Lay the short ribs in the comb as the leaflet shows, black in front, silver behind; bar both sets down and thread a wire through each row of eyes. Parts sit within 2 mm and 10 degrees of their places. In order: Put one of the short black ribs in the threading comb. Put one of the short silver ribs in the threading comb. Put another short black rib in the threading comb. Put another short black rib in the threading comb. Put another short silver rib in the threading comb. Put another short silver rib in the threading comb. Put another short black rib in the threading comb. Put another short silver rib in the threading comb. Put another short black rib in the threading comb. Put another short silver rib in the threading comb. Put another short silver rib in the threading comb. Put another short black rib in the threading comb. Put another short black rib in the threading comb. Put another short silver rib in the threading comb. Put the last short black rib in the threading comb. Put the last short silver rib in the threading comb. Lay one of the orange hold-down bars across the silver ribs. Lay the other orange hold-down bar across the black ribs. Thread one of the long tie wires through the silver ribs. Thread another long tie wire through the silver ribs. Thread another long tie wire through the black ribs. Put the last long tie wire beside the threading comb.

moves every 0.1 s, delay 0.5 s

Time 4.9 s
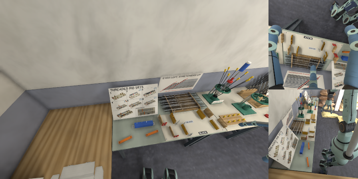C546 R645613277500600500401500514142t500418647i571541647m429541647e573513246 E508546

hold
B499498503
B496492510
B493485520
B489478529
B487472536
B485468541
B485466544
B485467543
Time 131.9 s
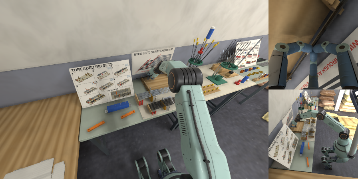C545 R541637440480576561476435572002t500490633i507505633m493505633e550558321 E482545

R514477463497500499500
R516478458496500499500
R516479455496500499500
R516483454496500499500
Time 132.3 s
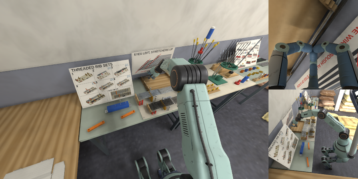C545 R543632436480576562476435572002t500490633i507505633m493505633e550552317 E482545

R517488453495500499500
R518494452495500498500
R519498451495500498500
R518500452495500498500
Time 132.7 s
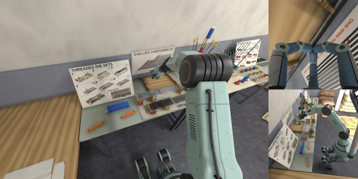C545 R548623421481578560476437574002t500490633i507505633m493505633e551537306 E482545

R518501451494500499500
R518501451494500499500
R519501451495500498500
R517506454496500498500
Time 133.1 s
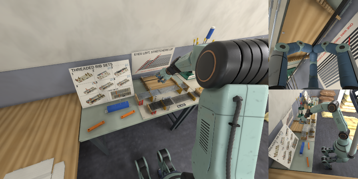C545 R555617400482581556475442577002t500490633i507505633m493505633e551524291 E482545

R515512457496500499500
R514518460
R512520465
R507514479
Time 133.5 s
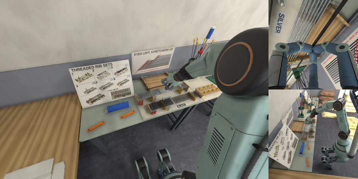C545 R563617379484585550474447581002t500490633i507505633m493505633e551517279 E482545

hold
hold
hold
R502510493494500499500
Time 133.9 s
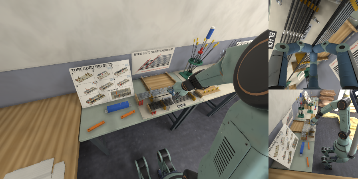C545 R569622360485587547473451583002t500490633i507505633m493505633e549513270 E482545

R504520487489499498500
R504523488490499498500
R502521492494500498500
R500516496497500499500
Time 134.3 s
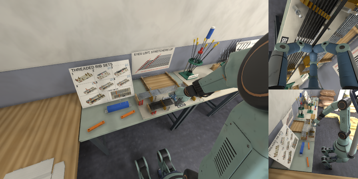C545 R571625355485587546473451583002t500490633i507505633m493505633e549513269 E482545

R500512499499500499500
R500509500
R500508500
hold
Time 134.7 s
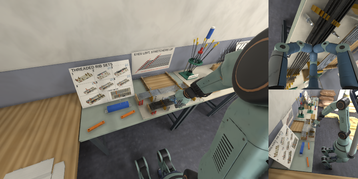C545 R572632350487592536471461588002t500490633i507505633m493505633e551514273 E482545

hold
R499501501
hold
R500500500
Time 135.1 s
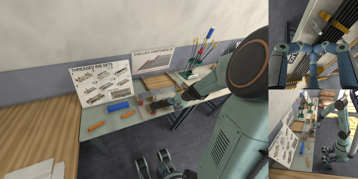C545 R573638349488593534471464589002t500490632i507505633m493505633e552516276 E482545

hold
hold
hold
Ri495496496m505496496
Rt500502499i497497497m503497497
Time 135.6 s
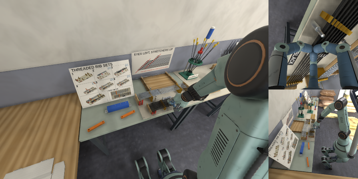C545 R573639349488593534471464589002t500490632i507505633m493505633e552516277 E482545

Rt500497499i503501498m497501498
Rt500493500i507503499m492503499
Rt500493500i508504500m491504500
Rt500495501
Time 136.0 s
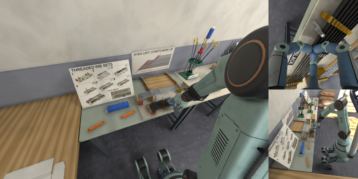C545 R573639349488593534471464589002t500490632i507505633m493505633e552516277 E482545

Rm497502501
hold
hold
hold
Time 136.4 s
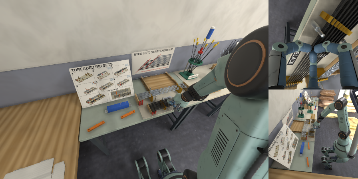C545 R573639349488593534471464589010t500486632i510506631m489506632e552516277 E482545

hold
R500495499
R501490497
R501491497
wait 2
R499478502t500502500i498499500m502499500
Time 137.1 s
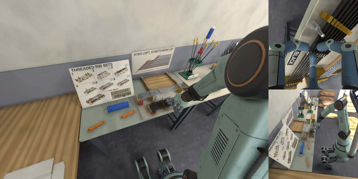C545 R573639349488593534471464589019t500482633i515509633m485509633e552516277 E482545

R498458506t500503498i497498498m503498498
R494456517501500500500t500501500i500499500m501500500
R490467532502500500500t500502499i498498499m503499499
R486483542503500501500t500499501i501500501m499500501
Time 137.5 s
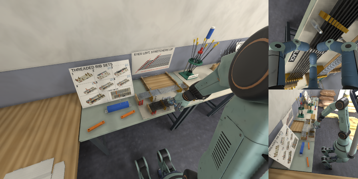C545 R573636348488593534471464589019t500482633i515509633m485509633e552515275 E482545

R483496547505500502500t500501499i498499499m502498499
R482502550506500502500t500500501i500501501m499500501
R482503550506500502500
R482503549506500502500
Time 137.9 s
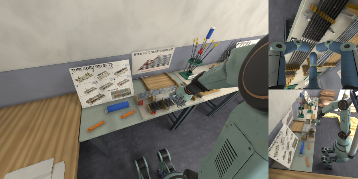C545 R572622352488593535471463588015t500484632i513508632m487508632e549512268 E482545

R483504549506500502500
R483506550507500502500
R483509549507500502500
R483513548506500502500
